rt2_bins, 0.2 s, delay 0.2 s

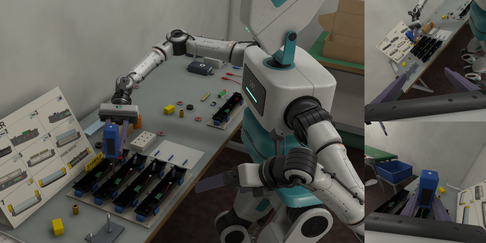R 599 -9 163, 25 87 -43, 96 -28 0, 42. L 349 381 288, 41 -62 -67, -91 -24 -34, 128. Base. Camera 641 1219 1009, -18 -84 -52, -98 20 3

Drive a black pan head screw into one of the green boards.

0 128 128 128 128 128 128 192 128 128 128 128 128 128 0 128 128 128
